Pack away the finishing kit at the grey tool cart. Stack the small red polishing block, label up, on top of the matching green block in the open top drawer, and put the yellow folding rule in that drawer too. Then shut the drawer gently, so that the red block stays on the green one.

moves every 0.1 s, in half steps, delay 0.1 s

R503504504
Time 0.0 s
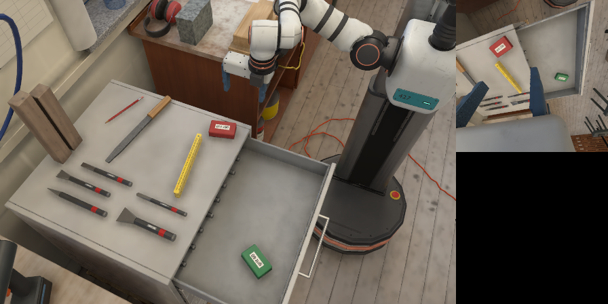C556 R514695426500600500591500458096e540661486

R503502504
R504492505e508474502
R505480503e505466503
R504468502e506450501
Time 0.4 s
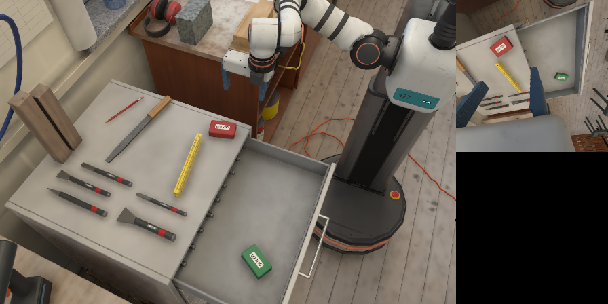C556 R514693426500600500591500458096e541659486

R503460504e512434502
R503452504e523414499
R504460502e516430500
R504462502e509442500
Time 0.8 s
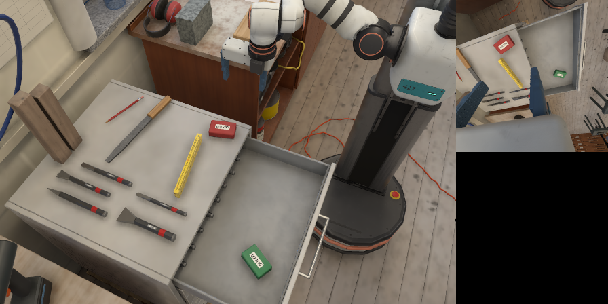C556 R514682426500600500590500457096e542647486

R501464503e506446501
R503464504e508446502
R504464502e511444501
R504464502e509444500
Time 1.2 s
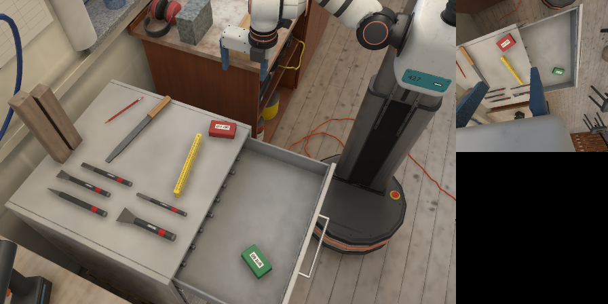C556 R514673426500600500591500458096e542638486

R504464502e506448501
R504464502e506446501
R503464504e508446502
R503466504e508448502
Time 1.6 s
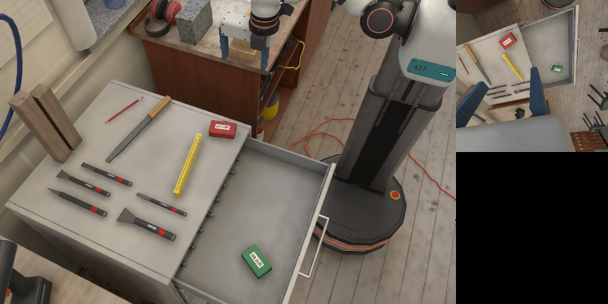C556 R514664426500600500591500458096e542629486

R504464502e509444500
R504466502e506450501
R504472502e496468503
R503484504e496482503
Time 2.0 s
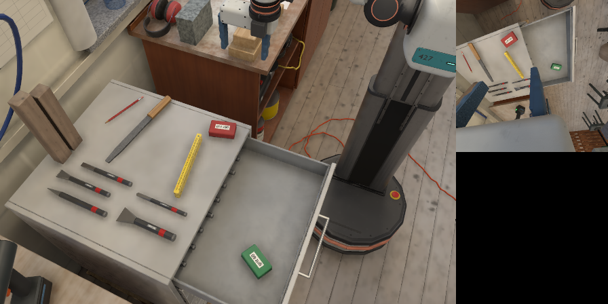C556 R514655426500600500591500458096e542620486

R503498504e502486501
hold
hold
hold
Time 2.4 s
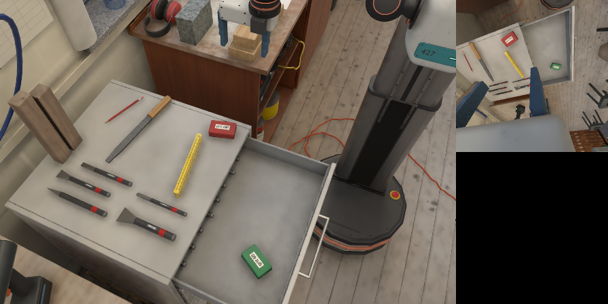C556 R514654426500600500591500458096e540620486

hold
R503504504
R492506502499500502500
R475512500495498504500
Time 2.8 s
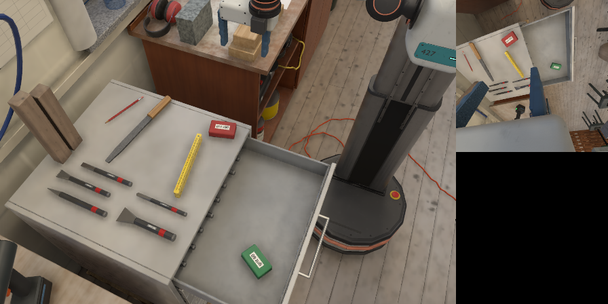C556 R513654425500600499591500458096e540620486

R455518498493496505500
R436528499492498507500
R424540501492500510500
R416556507494500511500
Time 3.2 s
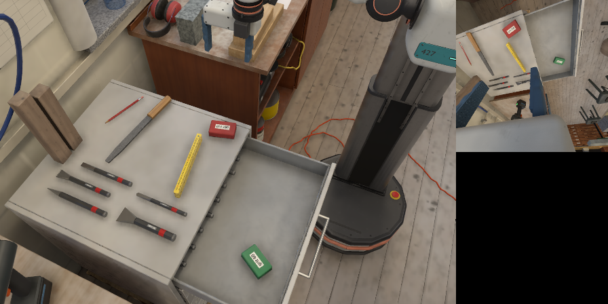C556 R502658425496600494591501459096e537626484

R415574513497500510500e477584476
R419594519501502510500e481594464
R428614527510504508500e487592461
R448632533517504502500
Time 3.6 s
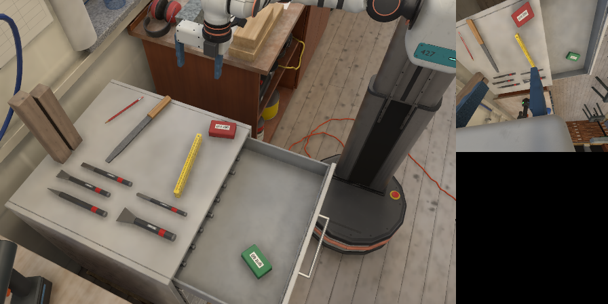C556 R482676428491599493591505459096e532645479

R471646536524500497500
R496652537532498492500
R520648534534494489500
R541638529535490485500
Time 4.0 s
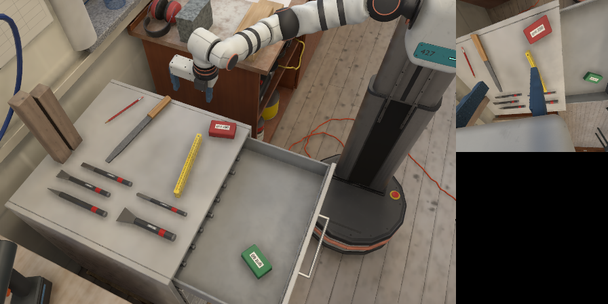C556 R477708435497599512592508461096e534667467

R555624528536486484500
R561604522535484483500
R558582516531486485500
R552562510526486487500
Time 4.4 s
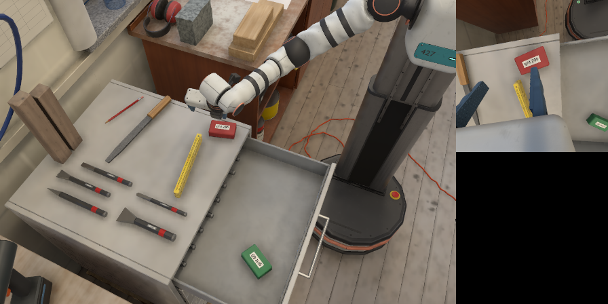C556 R488733441507593537596504472096e542683457

R540544506520488488500
R526526503511492492500
R512510500
hold
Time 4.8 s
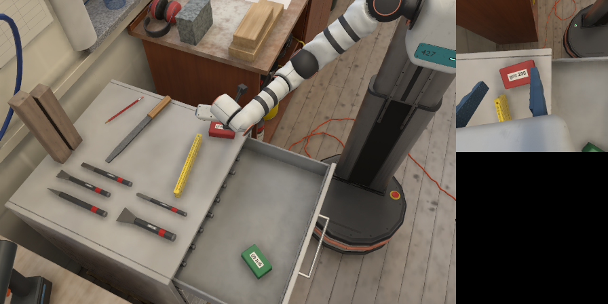C556 R496741442510587549598500480096e548689451

hold
R504520500
R506538501502500501500
R506544501
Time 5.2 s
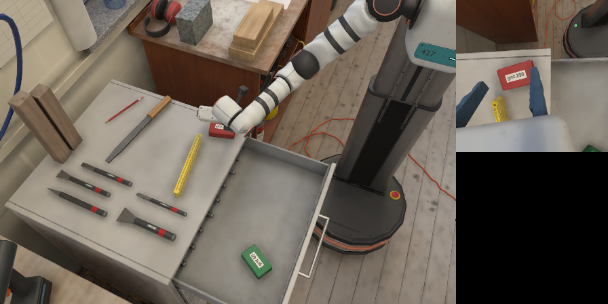C556 R496745443510587549598500480096e549690450

R505546498
R501542498
R498534499
R499526497
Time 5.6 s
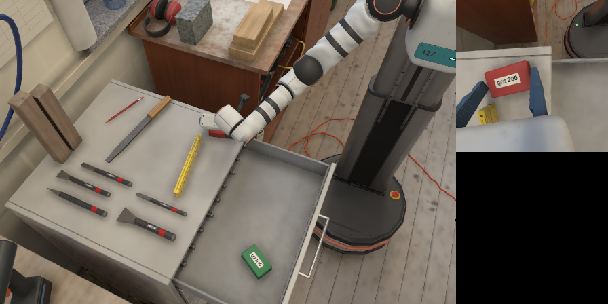C556 R497753443511586549598500480096e550691446

R499518497
hold
hold
hold
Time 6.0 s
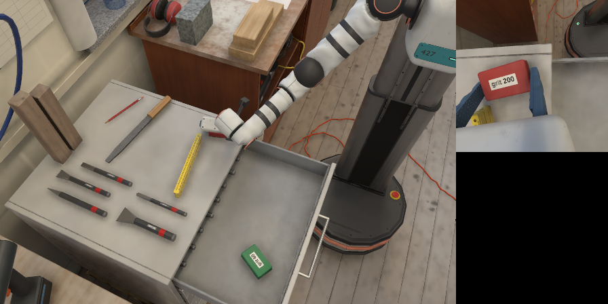C556 R497755443510586549598500480096e550690443

hold
hold
R498504499
R498506499
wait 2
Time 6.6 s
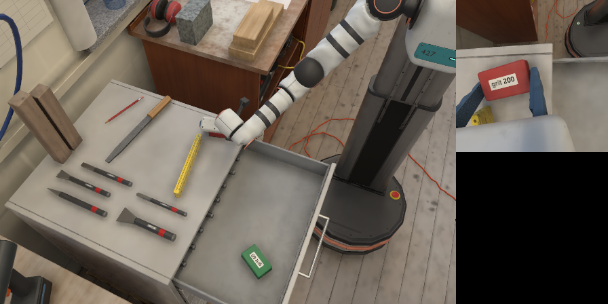C556 R497756443510587549598500480096e550690442

hold
R496502500500500500460
R491502500500500500460
R493502501500500500460
R496504498500500500490
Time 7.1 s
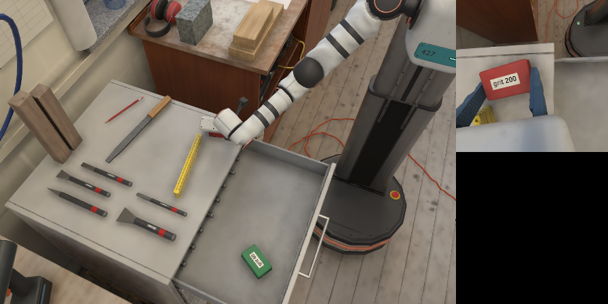C556 R496756443510587549598500480089e550689441

R498504499500500500490
R498504499500500500490
hold
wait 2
R498494499
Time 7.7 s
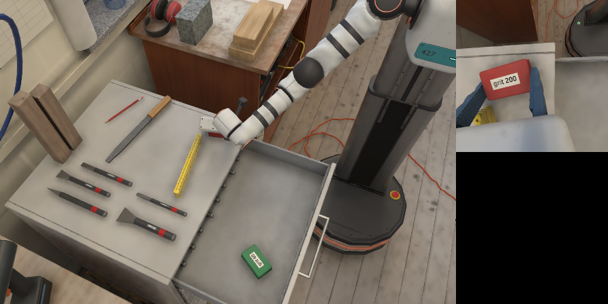C556 R496756443510587549598500480089e549688440

R499482497500498500500
R503468490500492500500
R506462481499486497500
R508474468500476496500
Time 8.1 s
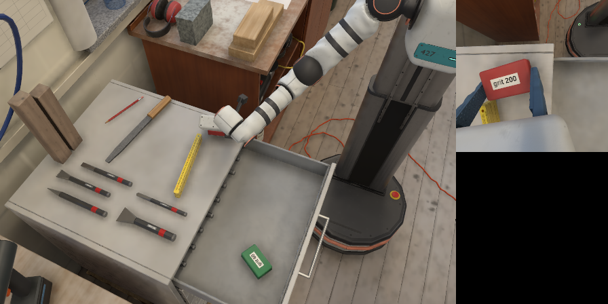C556 R496750441508587549599500484089e550690445

R507488458500468496500
R504494452497466496500
R500494450497464496500
R497494451496464498500
